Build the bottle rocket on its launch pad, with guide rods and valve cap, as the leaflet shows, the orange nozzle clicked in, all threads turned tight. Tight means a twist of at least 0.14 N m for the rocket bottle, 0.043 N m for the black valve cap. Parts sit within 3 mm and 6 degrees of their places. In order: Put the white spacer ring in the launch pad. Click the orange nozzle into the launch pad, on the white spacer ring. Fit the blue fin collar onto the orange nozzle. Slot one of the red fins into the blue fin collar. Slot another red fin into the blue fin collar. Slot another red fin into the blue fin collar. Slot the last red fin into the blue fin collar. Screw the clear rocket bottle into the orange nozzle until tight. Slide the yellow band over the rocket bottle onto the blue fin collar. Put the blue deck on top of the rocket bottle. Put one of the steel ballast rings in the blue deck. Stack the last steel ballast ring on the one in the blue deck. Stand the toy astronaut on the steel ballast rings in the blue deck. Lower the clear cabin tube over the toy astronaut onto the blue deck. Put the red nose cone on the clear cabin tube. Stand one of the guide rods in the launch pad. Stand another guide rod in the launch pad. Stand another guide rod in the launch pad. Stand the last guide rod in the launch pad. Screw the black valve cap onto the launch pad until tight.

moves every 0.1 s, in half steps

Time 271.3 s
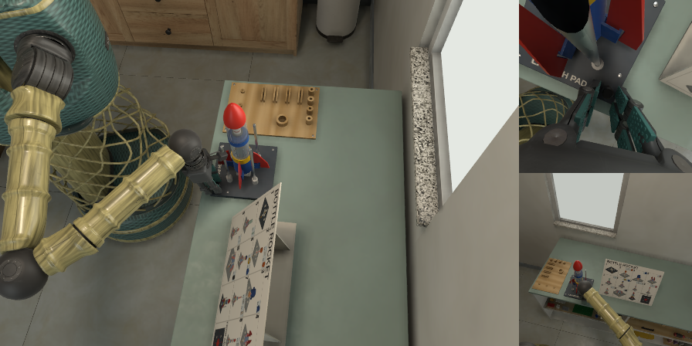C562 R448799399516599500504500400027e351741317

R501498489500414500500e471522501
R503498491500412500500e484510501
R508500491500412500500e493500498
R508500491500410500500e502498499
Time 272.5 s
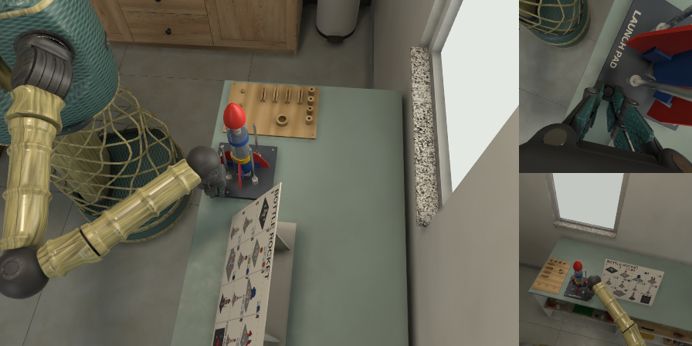C562 R452799395500599516600500503016e353739317

hold
hold
R501498502499514498500
R496500501499538498500
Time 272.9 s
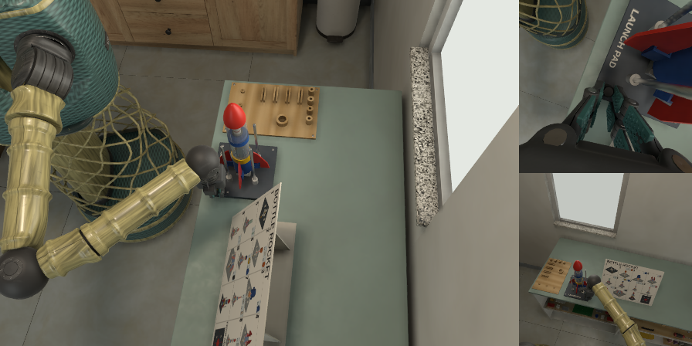C562 R452799395500599516600500500016e353739317

R494500502500562500500
R491500505500580500500
R492500507500592500500
R492500509500594500500
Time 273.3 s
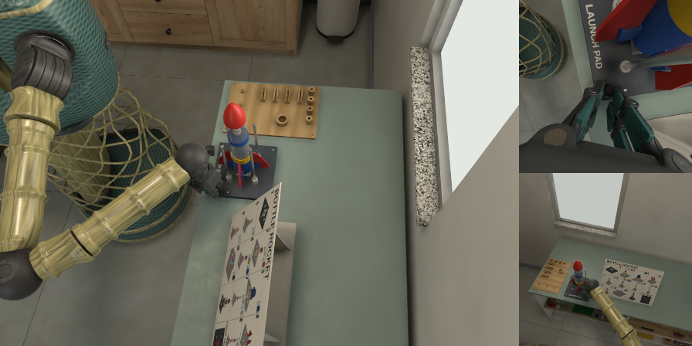C562 R449799396510599512579499439016e347743317

R495500510500592500500e494514502
R496500512501590502500e504508501
R498500513503590501500e515494499
R500500513502588499500
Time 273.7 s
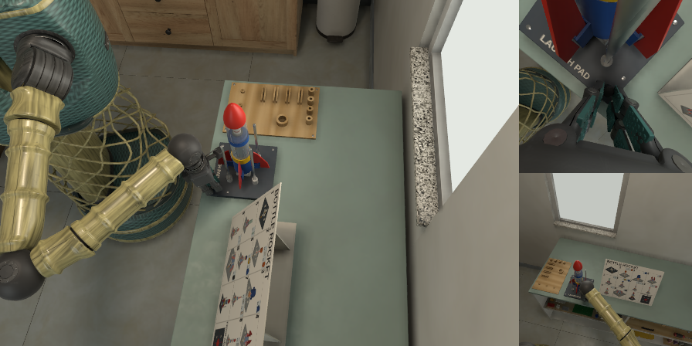C562 R448799398515599503524499403016e348744317

R502500512500588500500
R504500513500588500500
R504500513502586499500
R504500511502576499500
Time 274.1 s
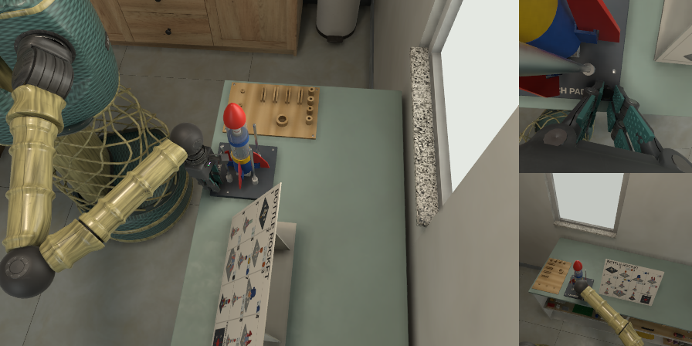C562 R449799400514599493461499408018e356738317

R503500510502560499500
R502500508502534499500
hold
R499498503
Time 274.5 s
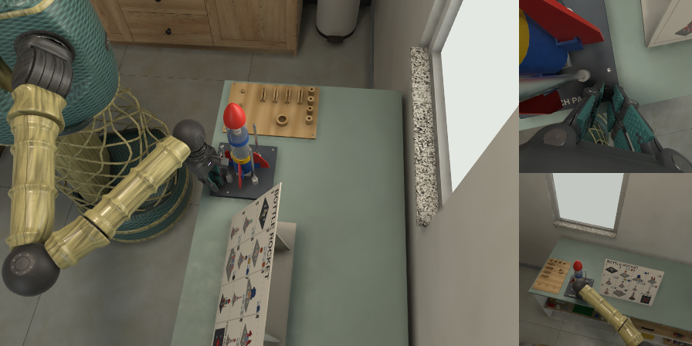C562 R449799401513599491443500418017e361734317

hold
R499498503500498500510
R498498501500480500500
R497500499500458500500
R496500493500436500500
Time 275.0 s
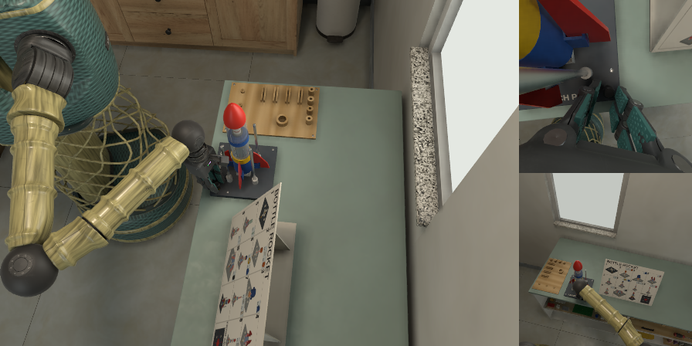C562 R449799401514599493456500410027e358736317

R496500489500420500500
R497500490500424500500
R500498494500438500500
R501498496500458500483
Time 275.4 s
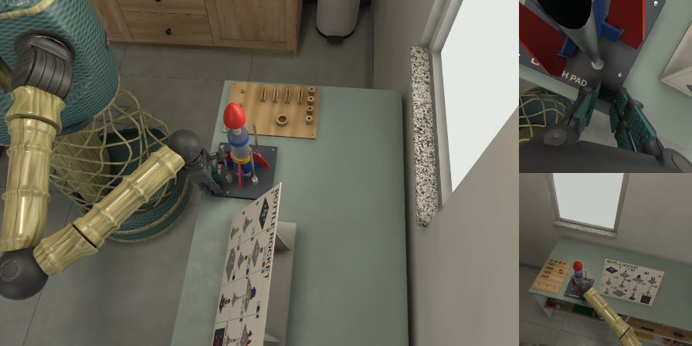C562 R448799399516599501509500400027e350742317

R499500498500480500500
hold
hold
R499500503500512500500
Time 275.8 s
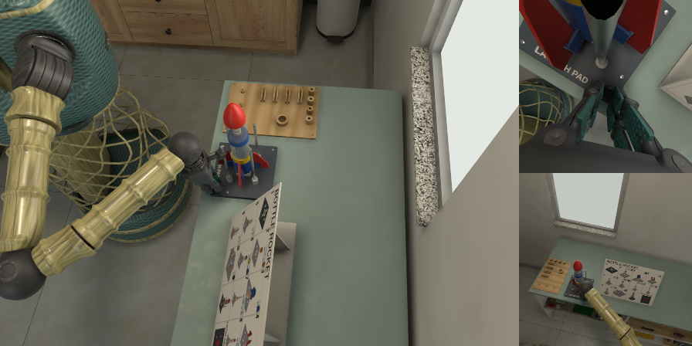C562 R448799398515599503518500402017e349742317

R499500504500532500500
R501500508500554500500
R502500512500574500500
R504498511500582500500
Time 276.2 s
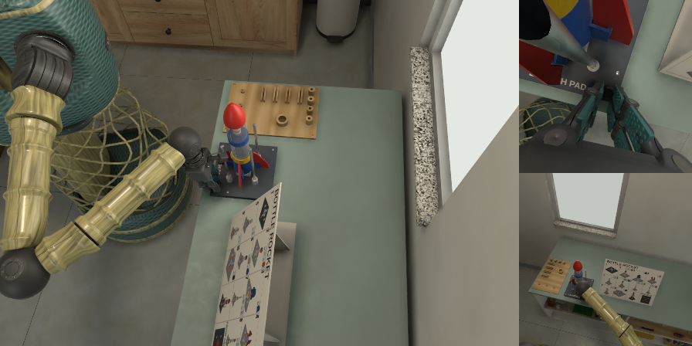C562 R448799400516599496480499402017e354739317

R504498511501570502500
R503498510503554501500
R500498506502530499500
hold
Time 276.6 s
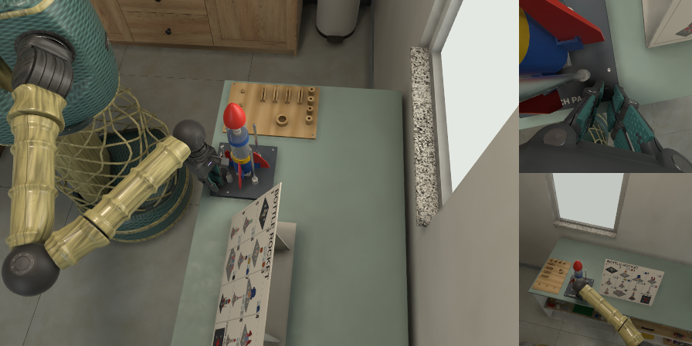C562 R449799401513599491443500418017e361734317

hold
R498498501500476500510
R497498497500450500500
R496498493500432500500
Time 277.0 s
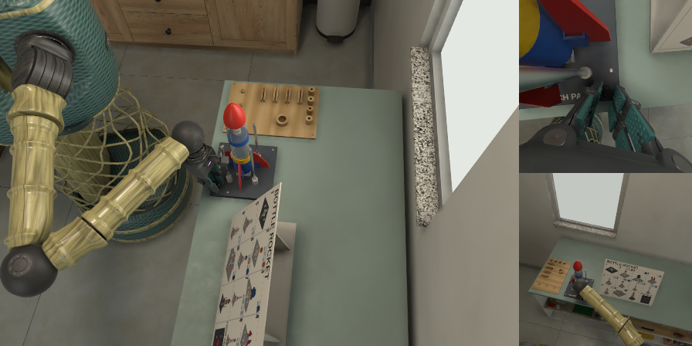C562 R449799401514599493458500409026e358736317

R497500490500420500500
R499500490500414500500
R501500489500412500500
R503500489500414500500e471524501
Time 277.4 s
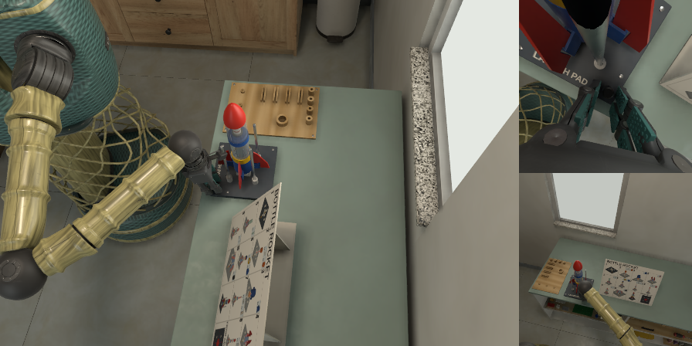C562 R449799398515599503520500402027e349742317

R503500491500422500500
R504500492500434500483
R501500497500458500500
R502498499499482498500
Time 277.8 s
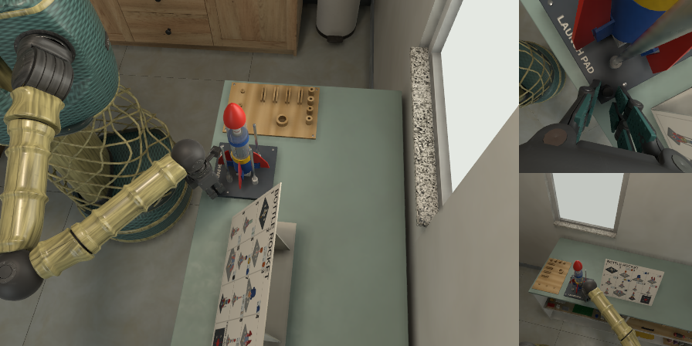C562 R449799397512599509563500422027e347744317

hold
R498500501500500500500
R499500503
hold
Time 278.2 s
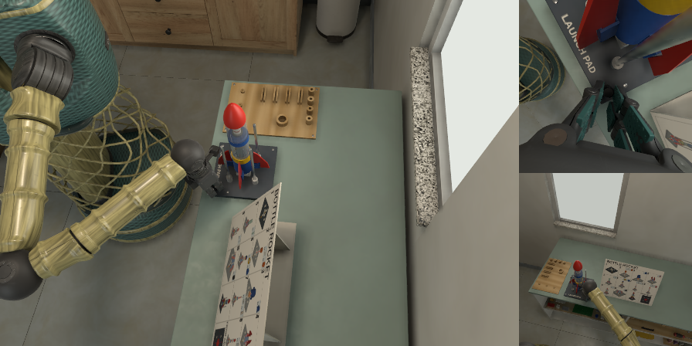C562 R449799397512599510564499423017e347744317

hold
hold
R501500502500516500500
R499500503500538500500
R498500507500560500500
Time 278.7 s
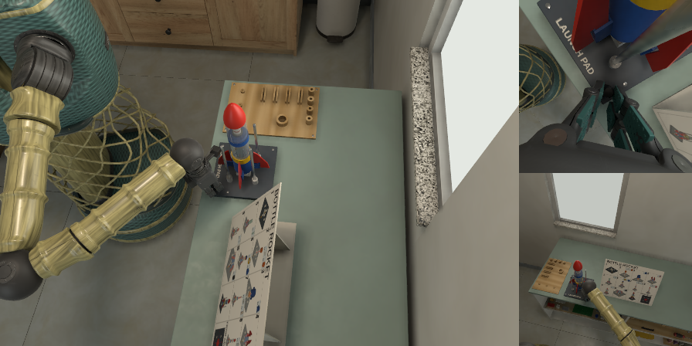C562 R449799397514599508554499416017e347744317

R499500509500578500500
R499498511501586502500
R500498513501588502500
R502498512500588500500
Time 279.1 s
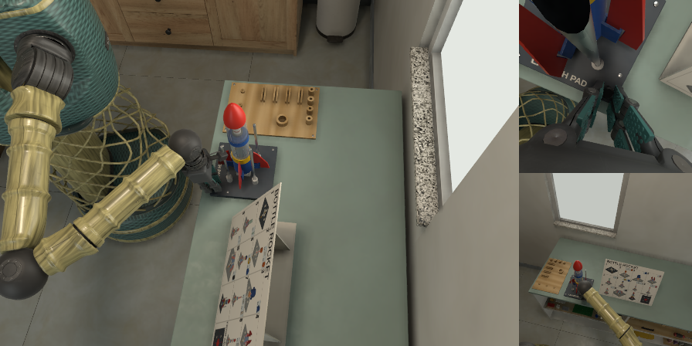C562 R448799399515599499495499400017e352740317

R502498512500584500500
R501498510502572499500
R501498510502554499500
R500498506501528502500
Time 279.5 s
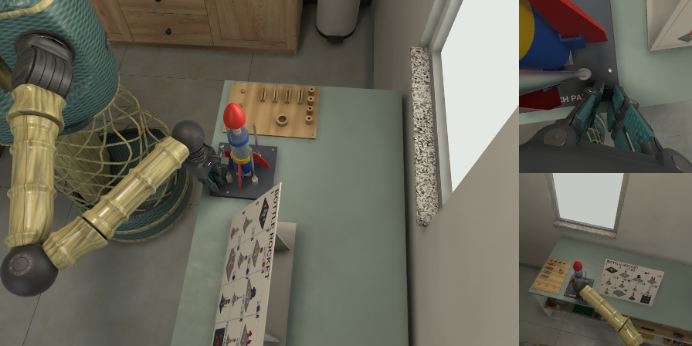C562 R449799401514599491448500414017e360734317

hold
hold
R497498499501472497510
R496498495501442497500
